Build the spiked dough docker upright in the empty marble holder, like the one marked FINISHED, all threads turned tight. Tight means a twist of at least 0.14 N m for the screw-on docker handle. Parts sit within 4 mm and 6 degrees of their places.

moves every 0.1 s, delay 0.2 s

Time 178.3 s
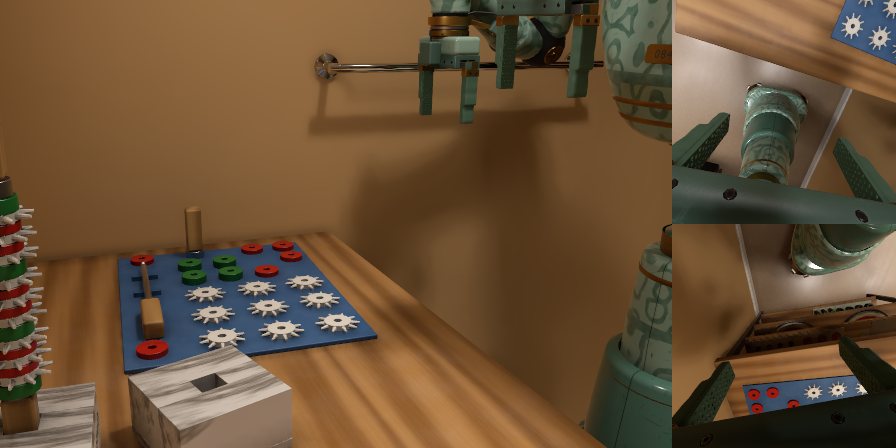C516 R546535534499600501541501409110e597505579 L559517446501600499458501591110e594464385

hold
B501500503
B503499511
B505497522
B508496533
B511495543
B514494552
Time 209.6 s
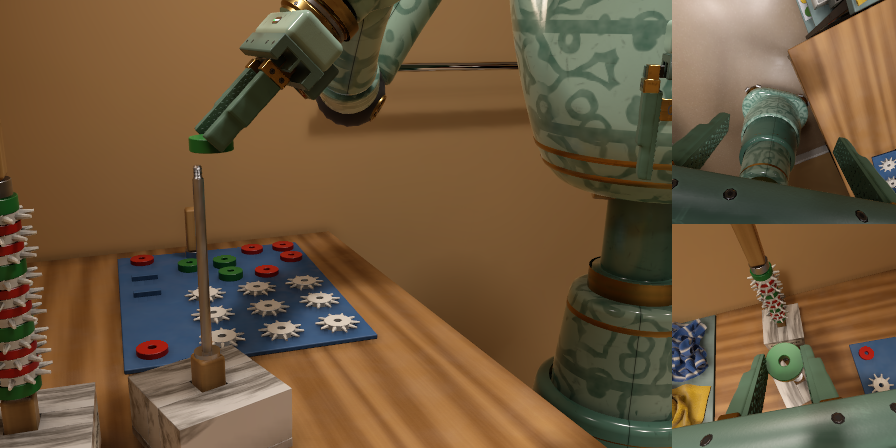C516 R469523397434571476466500594035e505519474 L582530389501600500405501530110e646453370

R500502501
hold
hold
R499500500
R499501499
R499504499
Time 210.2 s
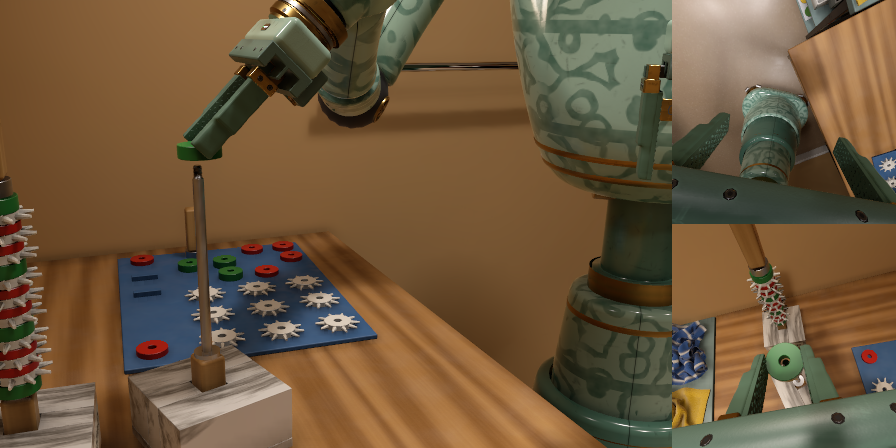C516 R468524397434571476466501594035e506520474 L582530389501600500405501530110e646453370

R499507499
R500510500
R501514501e505503506
R500524501e509506508
R500534501e515509510
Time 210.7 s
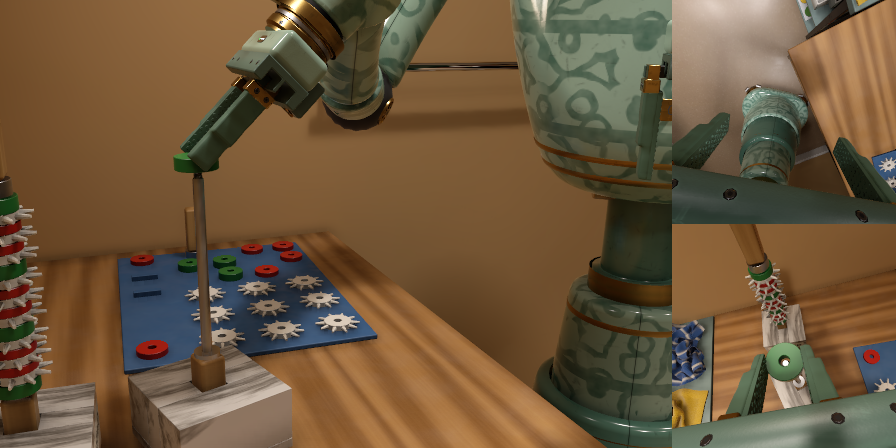C516 R467527397434571476466500594035e508521475 L582530389501600500405501530110e646453370

R501541500e519510510
R501544500e518509509
R501545501e517507508
R501545501e515506506
R501544501e513505503
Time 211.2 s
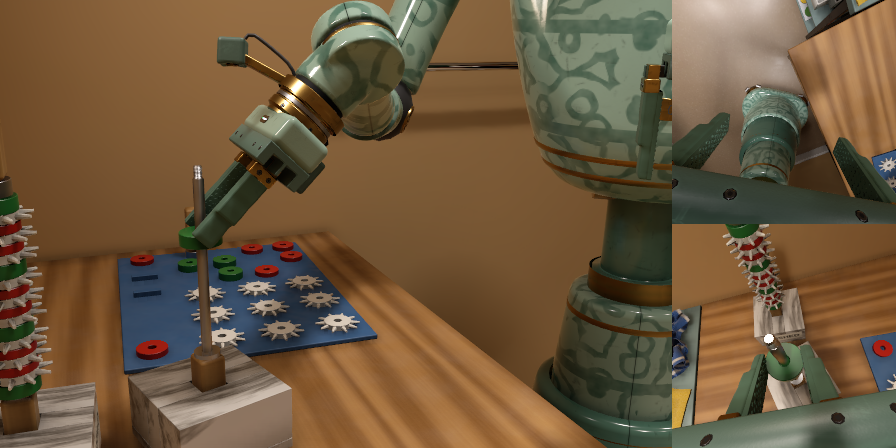C516 R467549397434571476466500594035e517526480 L582530389501600500405501530110e646453370

R501541500e511504500
R501529500e507502499
R501516500500500500514
R501507501
hold
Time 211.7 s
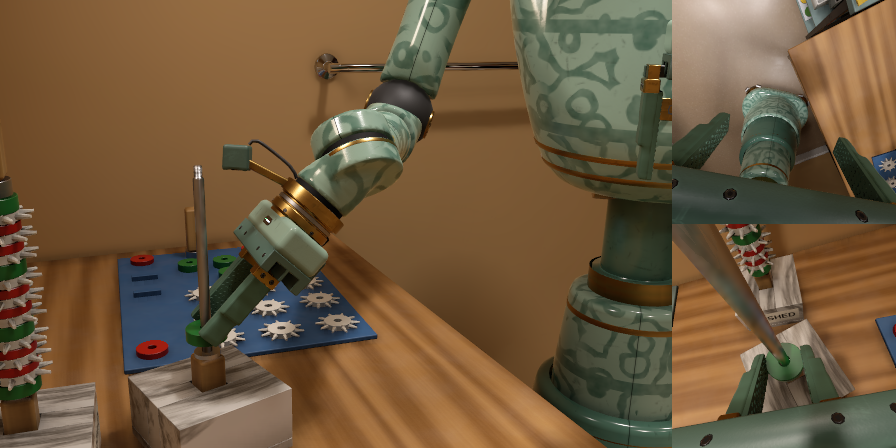C516 R467568397434571476466501594035e522527480 L582530389501600500405501530110e646453370

hold
hold
hold
R505498502
R512496506
R518495512500501501500
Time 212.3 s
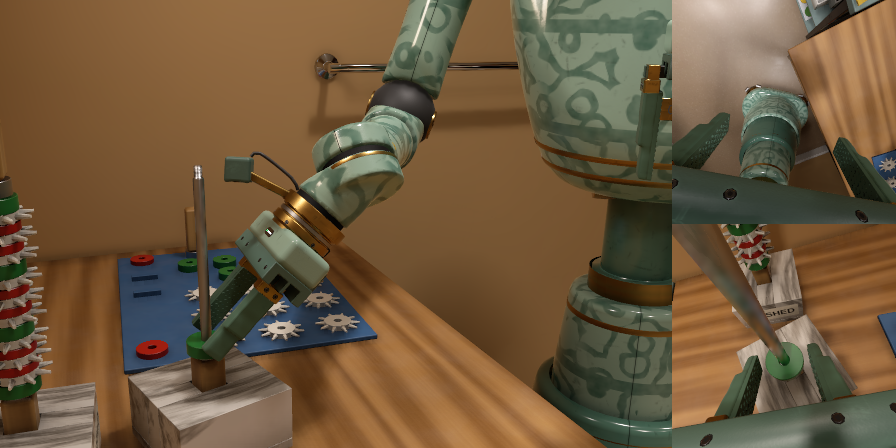C516 R468570397434571476466500594049e523528481 L582530389501600500405501530110e646453370

R519496520500503501508
R509502531500507500500
R496508541500511500500
R487512547500513500500e503498525
R482514549501514500500e501497524
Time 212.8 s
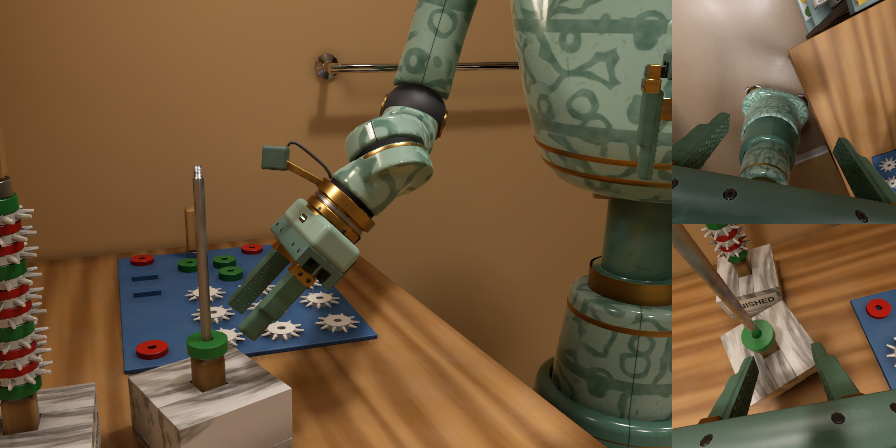C516 R474570408432570481473500596057e527529488 L582530389501600500405501530110e646453370

R481515550501515500500e502497522
R481514551501515500500e502496521
R482513550500514501500e502496520
R484513545500513501500
R488510535501510500500
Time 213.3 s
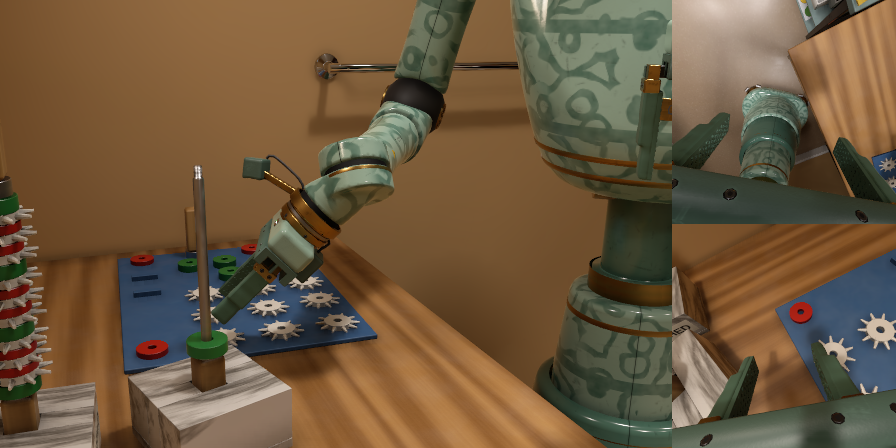C516 R465577435429571500500500600057e529527501 L582530389501600500405501530110e646453370

R492506523501507500500
R496502510
R500501503500501500500
hold
hold
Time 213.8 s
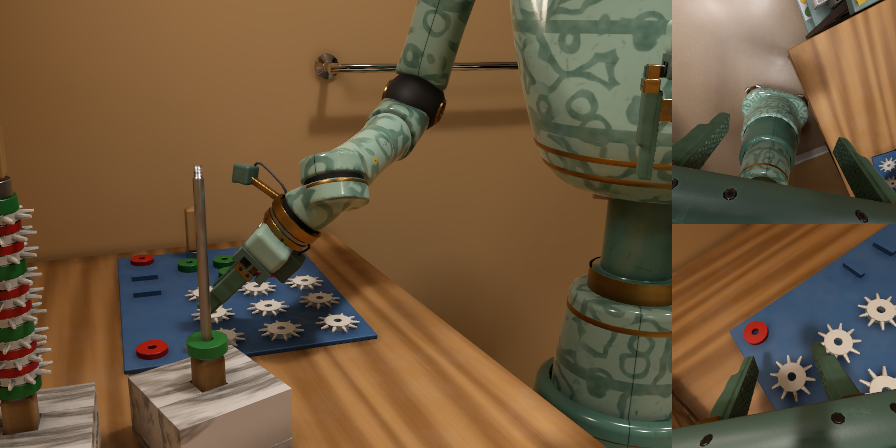C516 R460581449429570510513500599057e530526507 L582530389501600500405501530110e646453370

R501504499
R502510499500499500500
R503515500
R503518499500499500500
R502518499
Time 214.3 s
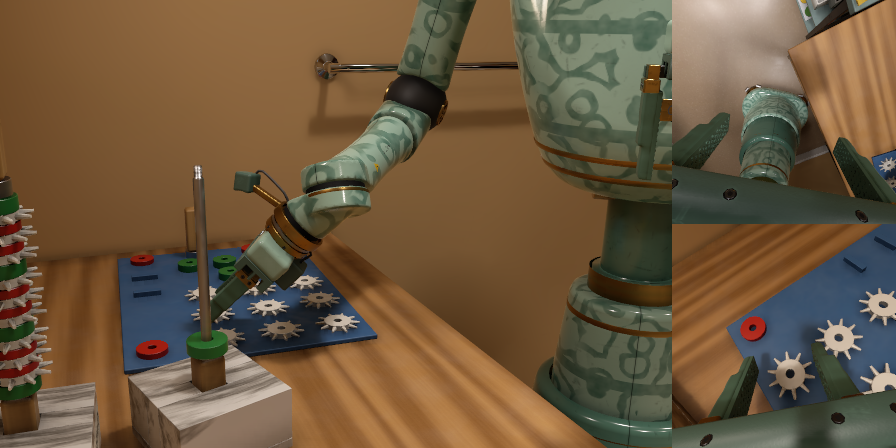C516 R461586449430570509513500599057e531527506 L582530389501600500405501530110e646453370

R501515500
R500511501
R500507500
hold
hold
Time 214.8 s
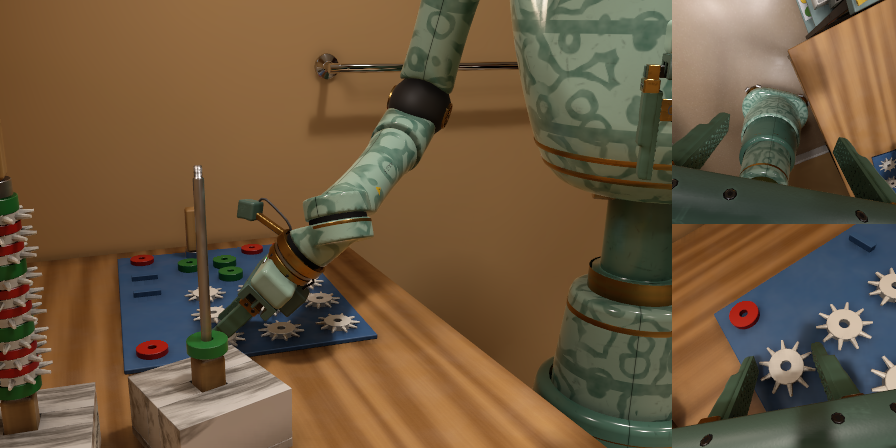C516 R461593449429570509512500599057e532527504 L582530389501600500405501530110e646453370

R500500501500499499460
R500500501500499500460
R500500500500500500460
R501501500500500500490
R500501500500500500490
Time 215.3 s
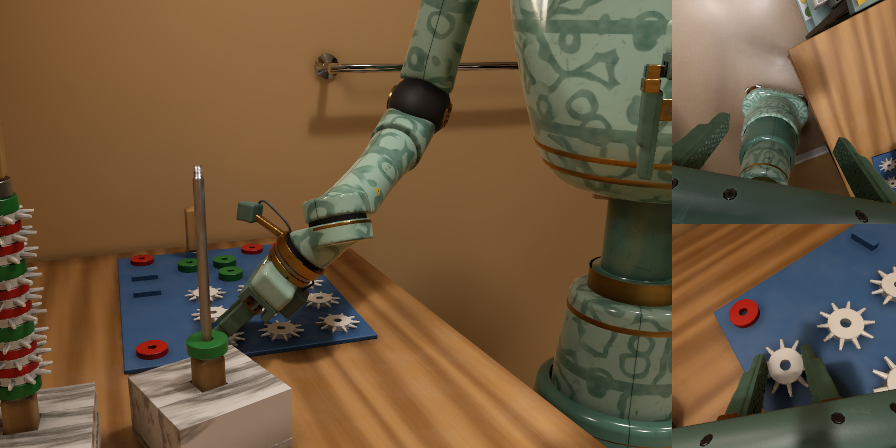C516 R461593449429570508512500599036e532527503 L582530389501600500405501530110e646453370

R500501500500500500490
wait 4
R500495500
R501488499e496497505
R500476496500497500500
R500467493500494499500
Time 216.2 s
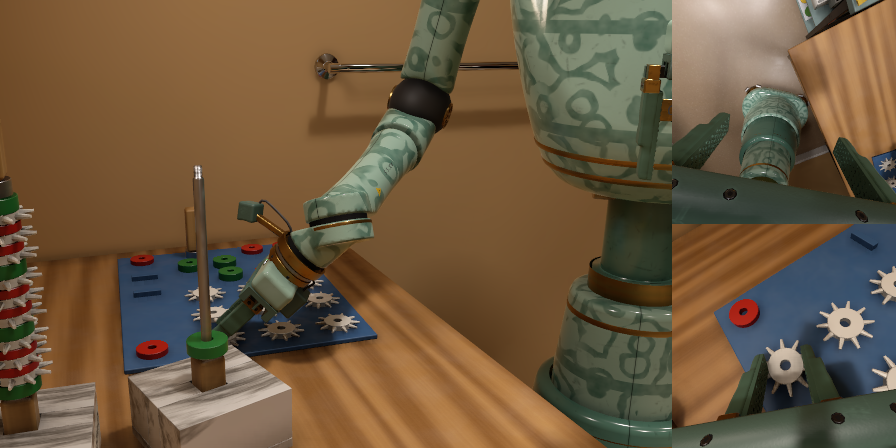C516 R461592448429570508511500599036e531527505 L582530389501600500405501530110e646453370

R501461488500491499500
R501458483500488500500
R501456479500487501500e483492509
R502457476500486500500e479492506
R503456474500486500500e477492502
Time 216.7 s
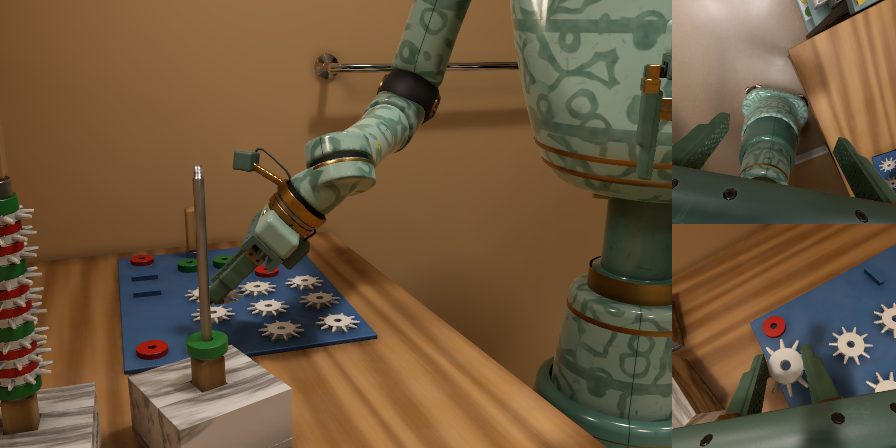C516 R462574443430571498498500600036e527524510 L582530389501600500405501530110e646453370

R503456474500486500500e476491498
R503455474500488500500e474491494
R502456475499490499500e473492489
R502456476499494499500e472492481
R503456476500497500500e470491474
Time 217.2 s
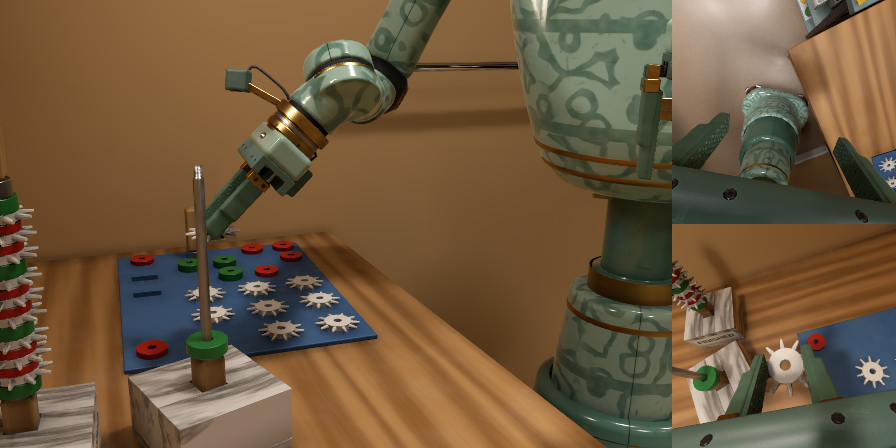C516 R463550429432571481473499596036e515519511 L582530389501600500405501530110e646453370

R503457475e469489468
R503460474e469487465
R503470470e475488462
R504481467
R505490465
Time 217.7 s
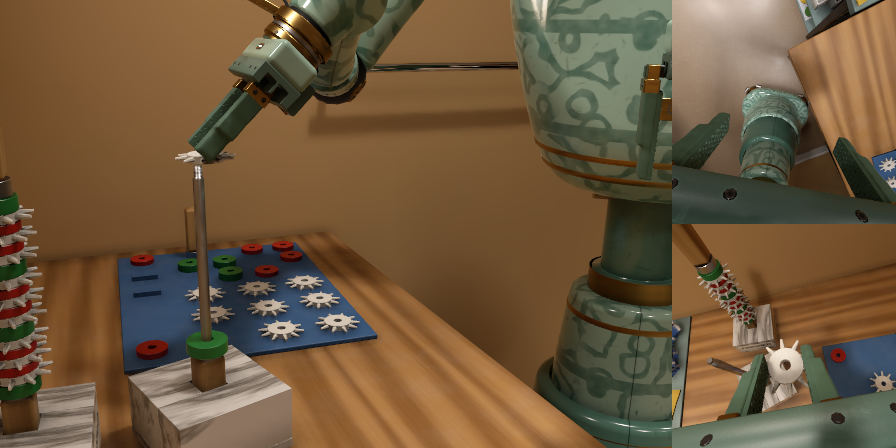C516 R465527416433571477467500594036e498514496 L582530389501600500405501530110e646453370

R505498467
R504503475
R503506485
R501506494
R500504498
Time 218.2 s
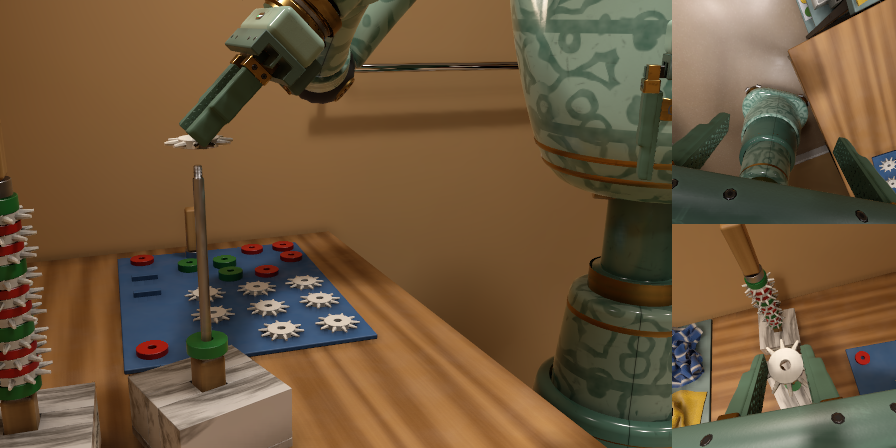C516 R467522398433571478467499595036e495512477 L582530389501600500405501530110e646453370

hold
hold
R500500501
hold
hold
hold
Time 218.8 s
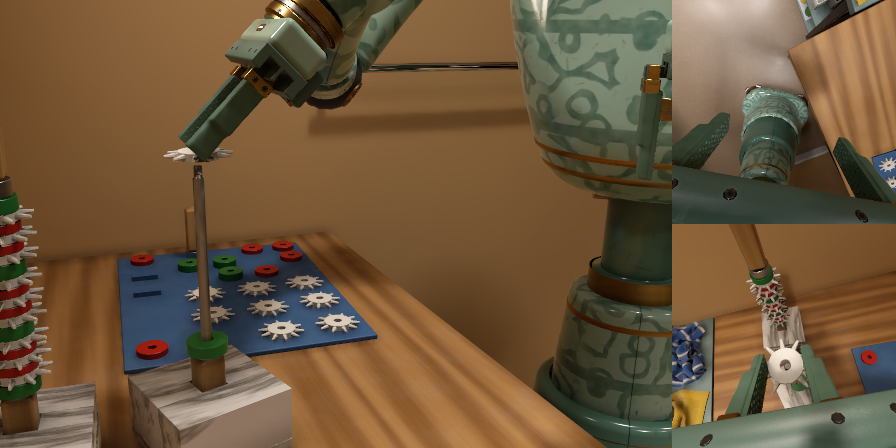C516 R467524397433571477467500594036e497514476 L582530389501600500405501530110e646453370

R500501500
R499503500
R499506501
R500509501
R501513501
